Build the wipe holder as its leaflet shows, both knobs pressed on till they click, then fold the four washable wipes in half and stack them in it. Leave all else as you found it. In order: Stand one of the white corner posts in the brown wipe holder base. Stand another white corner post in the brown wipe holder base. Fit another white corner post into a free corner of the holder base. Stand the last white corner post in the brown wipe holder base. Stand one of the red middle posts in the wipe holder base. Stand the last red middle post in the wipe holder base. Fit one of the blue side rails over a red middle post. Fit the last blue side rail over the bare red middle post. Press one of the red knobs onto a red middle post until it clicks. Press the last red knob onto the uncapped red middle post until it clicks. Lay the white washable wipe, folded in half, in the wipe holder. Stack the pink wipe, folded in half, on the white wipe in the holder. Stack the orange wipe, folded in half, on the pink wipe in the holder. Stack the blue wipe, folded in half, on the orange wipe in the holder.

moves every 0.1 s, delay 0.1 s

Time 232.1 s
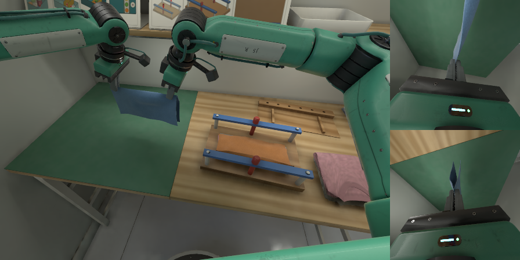C546 R484580364467593518475510404002e590539337 L435579376467593518475510404002e383525303 E494546

R543491483495499500500 L542491481495499500500
R543495484496500499500 L542494483496499500500e527494514
R543498486497500499500 L543497485496500499500e528495514
R543500486497500499500 L543500486497500499500e529497514
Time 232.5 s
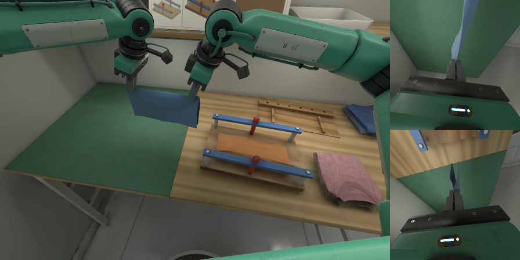C546 R501577357468594512476504403002e606540331 L452576369467594512476504403002e392522308 E494546

R543501487497500499500 L543502487498500499500e530500515
R544502487497500499500 L544502487498500499500e531501515
R544503487498500498500 L544502488498500498500e531501513
R544503488 L544503488
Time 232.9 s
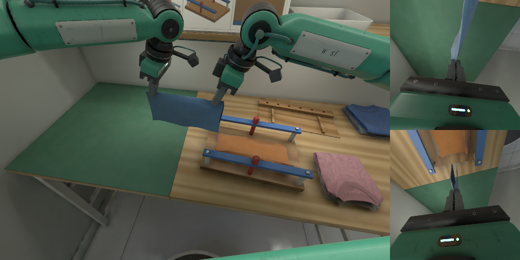C546 R519578353468594509476501403002e622543323 L470577364468594509476501403002e404521314 E494546

R543503488499500498500 L543503488499500498500
R544502489499500498500e531505471 L543502488
R544502490499500498500e529506470 L544502491500500498500
R544502492499500498500e529506468 L545502492500500498500
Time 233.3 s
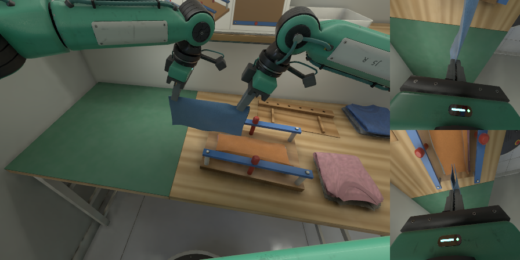C546 R538580348471595508476501403002e636546311 L489579360470595507476500403002e417522318 E494546

R544503494499500498500 L544503494499500498500
R544502496 L543503495
R544503496 L544504496e541505504
R544504497500500499500 L544504497e543503501
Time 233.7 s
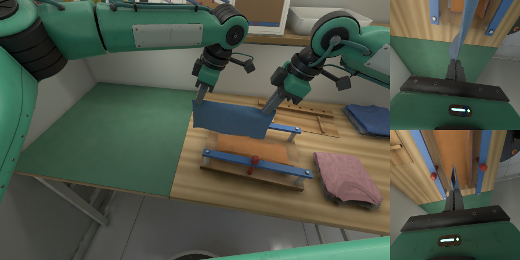C546 R556581346472596507476500403002e647549297 L507580358472596506476500403002e433523322 E494546

R546507499 L545506499501500499500e546507501
R545509503 L544509503e547512500
R536511509 L535511508
R524512513500500499500 L524513513
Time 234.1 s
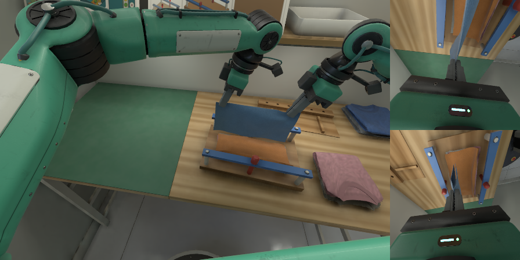C546 R575584347472596507476500403002e655553283 L526583359472596507476500403002e451525323 E494546

R512513515 L512513516
R506512514 L506512515
R503507509 L502507508
hold
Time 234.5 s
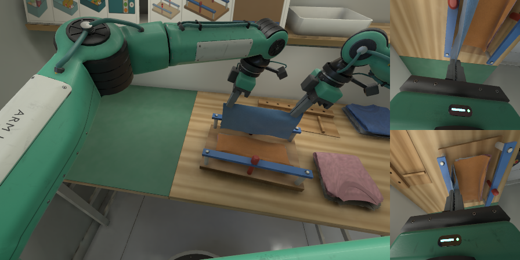C546 R580590353473596507476500403002e656555281 L531589365473596507477500403002e461531322 E494546

L499499499
hold
hold
L499499499
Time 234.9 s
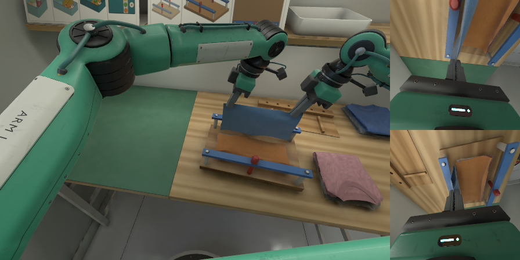C546 R581590354473596507476500403002e656555282 L532589366473596507476501403002e461531323 E494546

R498499499 L498499499
R497499499 L497499499
R497499499
hold
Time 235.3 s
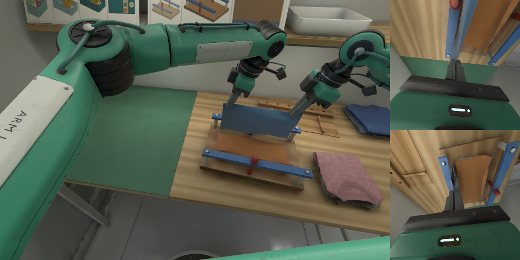C546 R580590354473596507476500403002e656555282 L531589366473596507476501403002e461531323 E494546

L499499499
hold
hold
hold
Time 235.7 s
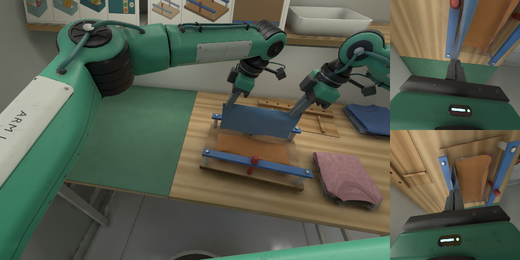C546 R580590354473596507476500403002e655555282 L531589366473596507476501403002e461532323 E494546

hold
hold
hold
hold
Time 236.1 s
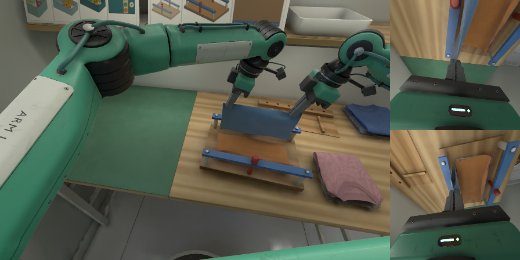C546 R580590354473596507476500403002e655555282 L531589366473596507476501403002e461532323 E494546

hold
hold
hold
R498502496 L498502496499501500500
R497505493499500500500 L498506493
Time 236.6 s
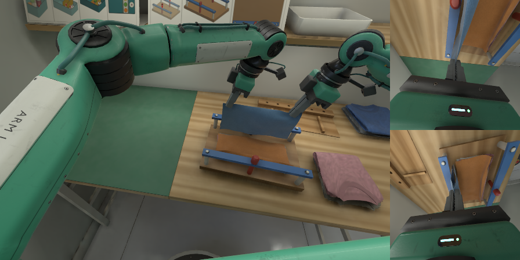C546 R580590354473596507476500403002e655555282 L531589366473596507476501403002e461532323 E494546

R497509490 L497509490
R497511488 L496511488
R496512485 L495512485499500500500e494503502
R495512483499500500500 L495512483e494502502
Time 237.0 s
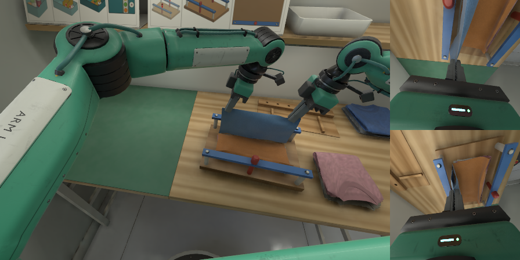C546 R579594351473596506476500403002e656556280 L530593363473596507476500403002e458533323 E494546

R495512482498500500500 L495512482498500500500
R495512482497500500500 L495512482497500500500
R495512482497500501500 L495513482496500501500
R495513482497500501500 L495512482496500501500
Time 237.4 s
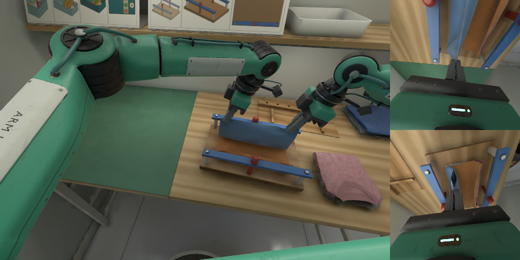C546 R578599344473596504476497403002e658557277 L529599356473596504475497403002e455534325 E494546

R495513482496500501500 L495513482496500501500
R495513482496500501500 L495513482496499501500
R495513483496500501500 L495513482496499501500
R495512483496500501500 L495513482496500501500e498505501
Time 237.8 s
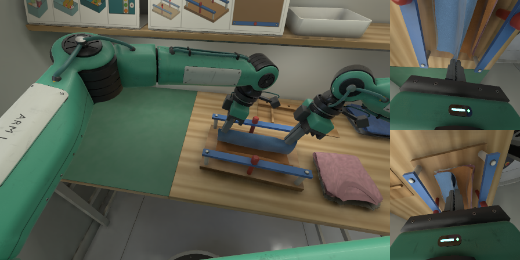C546 R576605337471596499476492403002e659558274 L527604349471596499476492403002e453538326 E494546

R495512482496500501500 L495513482496500501500e498506501
R495512482496500501500 L495512482496500501500
R496512484496500501500 L495512484496500501500
R496512487497500501500 L496511487497500501500
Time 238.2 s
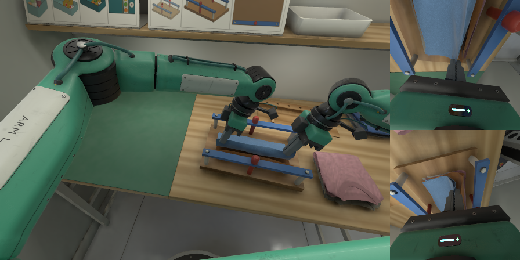C546 R574610330470595494476486404002e660559271 L525610342470595494476486404002e452540326 E494546

R496510489498500500500 L497510490497500500500
R497507492498500500500 L498507492
L498504495499500500500
hold
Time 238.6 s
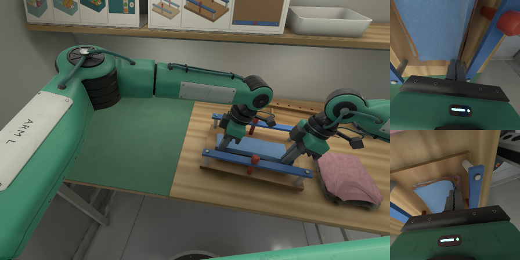C546 R573615326469595490476483404002e660560270 L524614338470595490476482405002e451543327 E494546

L499499499
hold
R499499499500500500518 L499499499500500500518
L499499499
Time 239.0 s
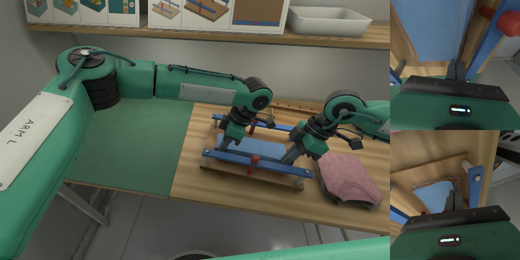C546 R573615326469595490476482405002e660560270 L524615338469595490476482405004e451543327 E494546

hold
hold
R500498499 L499498499
R501494499 L501493499
R503488500 L503487500
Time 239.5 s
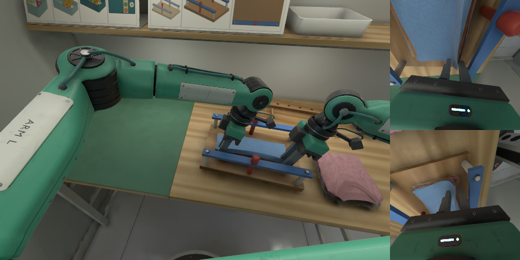C546 R573615325469595490476482405020e660560270 L524614338469595490476482405020e451543327 E494546

R505481501 L505481501
R506478501 L506478501
R504484500 L504485500e507492498
L501494499
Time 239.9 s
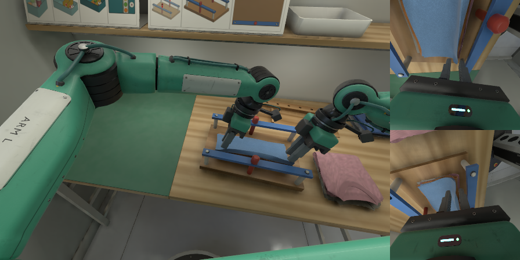C546 R575608326469595490476482405020e660559269 L526607338469595490476482405020e452540326 E494546

hold
hold
R503491501502500499500 L498490502502500498500
R506481502503499498500 L497481505503500496500
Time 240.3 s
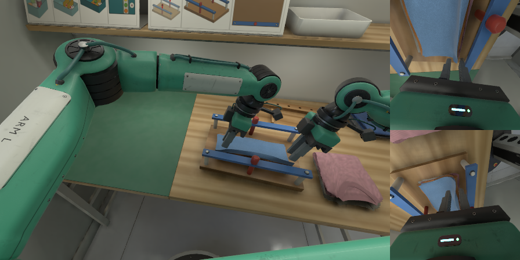C546 R576608326469595490476482405020e660559269 L527607338469595490476482405020e453539326 E494546

R509474503503499496500 L494474507503499494500
R511472504504500496515 L491474509503499493515
R514473503504500496500 L487476511503499492500
R516474501504500496519 L483481512503499492524e471492499
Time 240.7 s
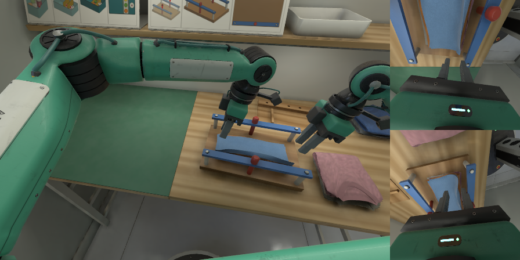C546 R580597328474596495476489404035e661558268 L524597342478597494476489404035e446535326 E494546

R517476500503499496500 L479484513502499491500e467493498
R517477500503500496515 L475485513502499491515e463498498
R518478500503500496500 L470487514502499490500e458502497
R518479499503500496515 L466488514501499490515e456505496
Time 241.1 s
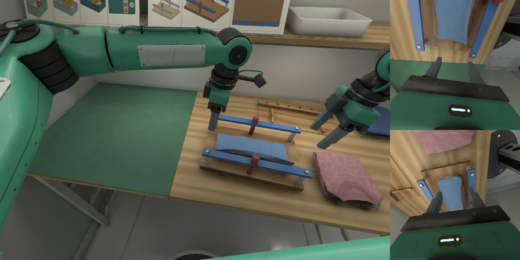C546 R588588329479598500476494403065e661557265 L515590348490599497476495403065e432532325 E494546

R519482498502500496500 L462490515501500490500e453506493
R519485497502500496515 L460491514500500491515e453508491
R519490496502500496500 L459494514500500491500e455510490
R516492496501500497515 L461496512500500492515e459511489
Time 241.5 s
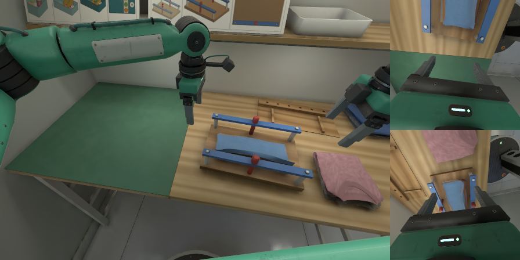C546 R596581329484599503476499403095e662557261 L500587354504600498476499403095e413534322 E494546

R513495496 L466498510500500493500e467511490
R510497497500500499500 L474498507499500495500e477509492
R506499497 L485498504
L494499500
